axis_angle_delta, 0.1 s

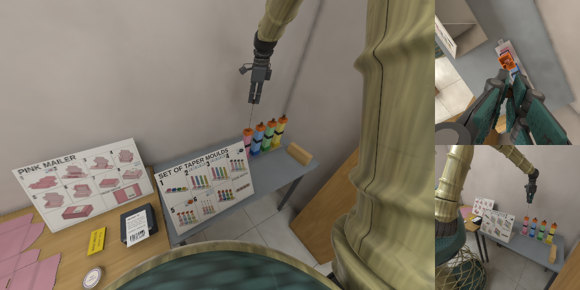R 759 -283 421, 1 1 -100, 90 -44 1, 9. Base. Camera 132 -14 721, 74 -11 -67, -15 -99 0

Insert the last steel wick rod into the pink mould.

position: 0.1 0.1 -4.7; rotation: -0.82 -0.45 0.35 0.2; gripper: 0.6
base: 0.0 0.0 0.0
